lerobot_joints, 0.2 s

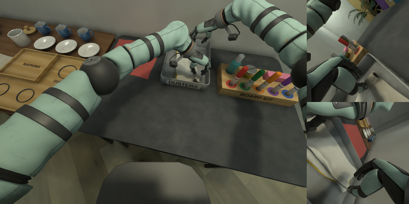R joints 85 49 -60 53 125 -68 -51, 717 -214 92, 31 -8 -95, 23 97 0, 26, tips 13 20 105, 18 58 105, 4 58 105. L joints 94 3 -65 37 130 -64 -50, 562 -201 48, 8 -19 -98, 22 96 -17, 20, tips 13 -23 104, 18 -56 105, 4 -55 105. Torso joints 172. Base. Head 0 49. Camera 183 -2 468, 48 0 -88, 0 -100 0
{"right_j1.pos": 85.2, "right_j2.pos": 49.0, "right_j3.pos": -60.2, "right_j4.pos": 52.5, "right_j5.pos": 125.2, "right_j6.pos": -68.0, "right_j7.pos": -51.3, "right_grip.pos": 32, "right_thumb_x.pos": 13.0, "right_thumb_y.pos": 20.1, "right_thumb_z.pos": 104.7, "right_index_x.pos": 17.6, "right_index_y.pos": 58.5, "right_index_z.pos": 105.2, "right_middle_x.pos": 3.8, "right_middle_y.pos": 58.3, "right_middle_z.pos": 105.2, "left_j1.pos": 94.1, "left_j2.pos": 3.0, "left_j3.pos": -64.9, "left_j4.pos": 36.7, "left_j5.pos": 130.1, "left_j6.pos": -64.4, "left_j7.pos": -50.0, "left_grip.pos": 25, "left_thumb_x.pos": 12.8, "left_thumb_y.pos": -22.8, "left_thumb_z.pos": 104.5, "left_index_x.pos": 18.1, "left_index_y.pos": -56.2, "left_index_z.pos": 105.3, "left_middle_x.pos": 3.8, "left_middle_y.pos": -55.2, "left_middle_z.pos": 104.9, "t1.pos": 172.1, "forward.pos": 0.0, "left.pos": 0.0, "turn_left.pos": 0.0, "pan.pos": 0.1, "tilt.pos": 48.7}

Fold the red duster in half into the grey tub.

{"right_j1.pos": 85.2, "right_j2.pos": 49.0, "right_j3.pos": -60.2, "right_j4.pos": 52.6, "right_j5.pos": 125.2, "right_j6.pos": -68.0, "right_j7.pos": -51.2, "right_grip.pos": 32, "right_thumb_x.pos": 13.0, "right_thumb_y.pos": 19.6, "right_thumb_z.pos": 104.4, "right_index_x.pos": 17.5, "right_index_y.pos": 59.0, "right_index_z.pos": 105.4, "right_middle_x.pos": 3.8, "right_middle_y.pos": 58.5, "right_middle_z.pos": 105.4, "left_j1.pos": 95.9, "left_j2.pos": 7.9, "left_j3.pos": -68.3, "left_j4.pos": 43.4, "left_j5.pos": 133.0, "left_j6.pos": -63.3, "left_j7.pos": -46.9, "left_grip.pos": 25, "left_thumb_x.pos": 13.2, "left_thumb_y.pos": -22.6, "left_thumb_z.pos": 104.3, "left_index_x.pos": 18.2, "left_index_y.pos": -55.9, "left_index_z.pos": 105.4, "left_middle_x.pos": 3.9, "left_middle_y.pos": -55.6, "left_middle_z.pos": 104.9, "t1.pos": 171.8, "forward.pos": 0.0, "left.pos": 0.1, "turn_left.pos": 0.0, "pan.pos": 0.2, "tilt.pos": 48.8}
